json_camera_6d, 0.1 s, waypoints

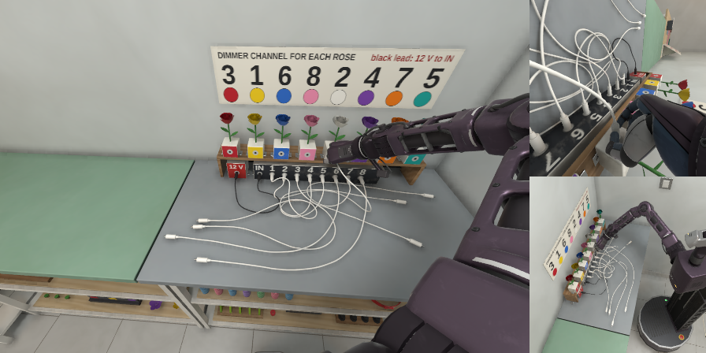R 231 -56 674, 16 1 99, -98 14 15, 2, tips 15 28 91, 16 48 92, 5 38 53, -9 36 47, -18 35 43. Base. Camera 542, 0 -73 -68
{"arm": {"position": [0.231, -0.056, 0.674], "rotation": [0.135, 0.990, -0.032, -0.978, 0.138, 0.154], "gripper": 0.002, "thumb": [0.015, 0.028, 0.091], "index": [0.016, 0.048, 0.092], "middle": [0.005, 0.038, 0.053], "ring": [-0.009, 0.036, 0.047], "little": [-0.018, 0.035, 0.043]}, "base": [0.000, 0.000, 0.000]}

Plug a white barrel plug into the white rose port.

{"arm": {"position": [0.232, -0.060, 0.678], "rotation": [0.134, 0.990, -0.032, -0.978, 0.138, 0.155], "gripper": 0.000, "thumb": [0.018, 0.051, 0.075], "index": [0.021, 0.027, 0.075], "middle": [0.005, 0.037, 0.053], "ring": [-0.009, 0.036, 0.048], "little": [-0.018, 0.035, 0.043]}, "base": [0.000, 0.000, 0.000]}
